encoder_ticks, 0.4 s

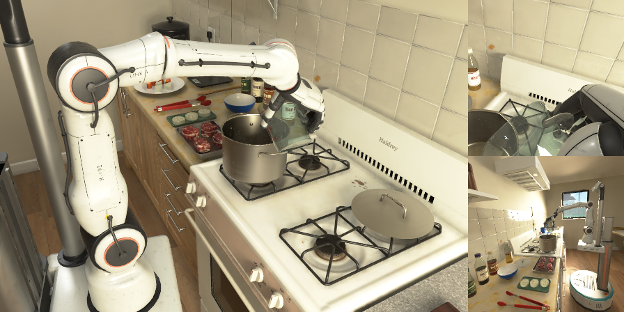R joints -16 -6 107 15 50 -17, 554 269 292, -11 41 -91, 97 24 0, 107, tips 28 2 178, 32 134 181, 4 128 179, -20 123 177, -43 112 157. Torso joints 536. Base. Camera 140 -695 793, 22 83 -51, 97 -26 0
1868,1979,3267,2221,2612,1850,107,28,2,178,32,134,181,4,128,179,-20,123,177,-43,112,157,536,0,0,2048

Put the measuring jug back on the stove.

2068,2040,3341,2587,2750,1474,93,27,32,179,33,125,183,5,120,179,-19,114,176,-43,112,157,536,0,0,2048
